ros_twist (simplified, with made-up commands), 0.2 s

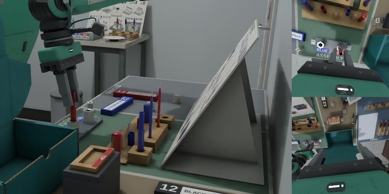R 442 -409 1140, 0 0 -100, 0 -100 0, 110. L 391 -151 911, 21 -1 -98, -4 -100 0, 24. Camera 737 -879 1156, -22 93 -28, 97 25 4

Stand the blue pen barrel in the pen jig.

right_twist: {linear: {x: 0.000, y: 0.000, z: 0.000}, angular: {x: 0.00, y: 0.00, z: 0.00}}
right_gripper: {position: 0.110}
left_twist: {linear: {x: 0.041, y: -0.018, z: 0.143}, angular: {x: 0.00, y: 0.00, z: 0.00}}
left_gripper: {position: 0.024}
